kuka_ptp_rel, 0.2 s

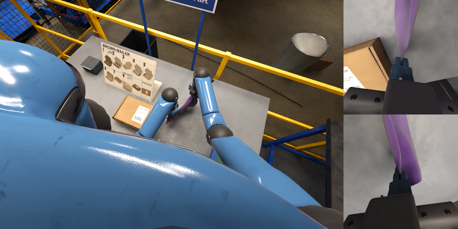R joints -32 34 60 0 -95 -121, 548 74 140, -1 -1 -100, 46 89 -1, 2. L joints -10 -8 118 0 -110 -18, 374 166 143, 0 0 -100, -46 -89 0, 2. Torso joints 774. Base. Camera 84 25 896, 36 17 -92, 42 -91 0

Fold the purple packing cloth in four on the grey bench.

R: PTP_REL {A1 -2.24, A2 1.52, A3 -2.90, A4 0.03, A5 1.29, A6 -3.76}
R: GRIP(0.0)
L: PTP_REL {A1 0.03, A2 -2.46, A3 2.11, A4 0.06, A5 0.30, A6 6.17}
L: GRIP(0.0)
